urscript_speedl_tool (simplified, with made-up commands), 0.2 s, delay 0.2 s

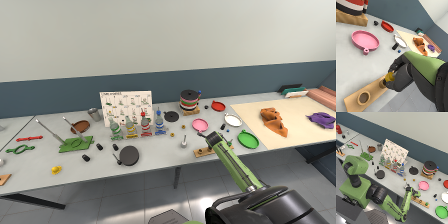R 299 693 408, 0 100 0, 70 0 72, 24, tips 15 27 124, 24 65 125, 5 65 125, -10 40 60. Base. Camera 783, 0 69 73, 100 0 0

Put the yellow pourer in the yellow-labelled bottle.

speedl(in_tool([0.172, -0.069, -0.126, -0.01, 0.01, -0.64]), a=5)
rq_move(231)
set_thumb([0.000, 0.000, 0.000])
set_index([0.000, 0.000, 0.000])
set_middle([0.000, 0.000, 0.000])
set_ring([0.000, 0.000, 0.000])
set_base([0.000, 0.000, 0.00])
